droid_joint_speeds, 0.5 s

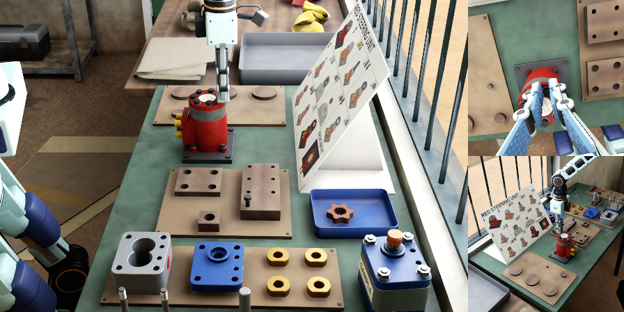R joints -6 31 -4 103 3 46 9, 516 30 969, 0 1 -100, -14 -99 0, 12. Torso joints 401. Base. Camera 314 -1095 1527, 16 83 -53, 98 -21 -2

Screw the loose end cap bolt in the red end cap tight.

[-0.13, 0.00, -0.18, 0.02, 0.14, -0.01, 0.67, 0.95, 0.000, 0.000, 0.000, 0.000]
